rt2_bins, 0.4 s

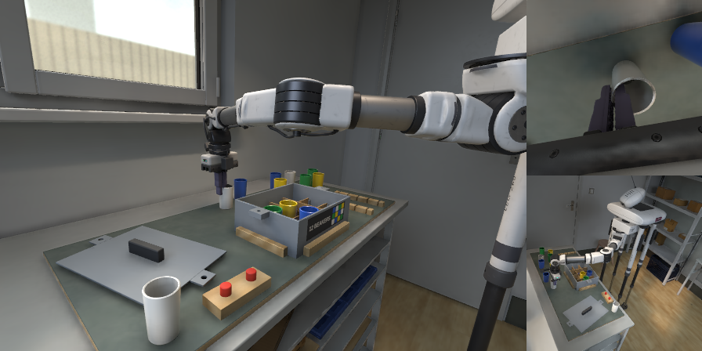R 876 -55 76, -2 -4 -100, -28 -96 4, 5. Base. Camera 423 621 315, 40 -89 -22, -91 -42 4

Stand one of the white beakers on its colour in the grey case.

0 124 129 153 128 128 128 255 128 128 128
